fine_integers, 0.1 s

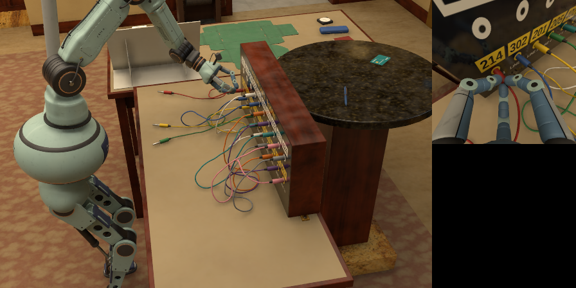R 577 63 107, 71 -49 -50, -70 -50 -50, 6, tips 0 -13 145, 8 5 145, -9 4 145. Base. Camera 234 -1628 1085, 12 80 -58, 98 -18 -4
57684,6332,10697,-22237,15626,-15592,585,0,-1307,14535,803,514,14466,-920,432,14528,0,0,0

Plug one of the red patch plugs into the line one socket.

58550,6276,10721,-22183,15565,-15630,0,0,-1282,14523,-692,-129,13560,579,-353,13631,-1,0,0
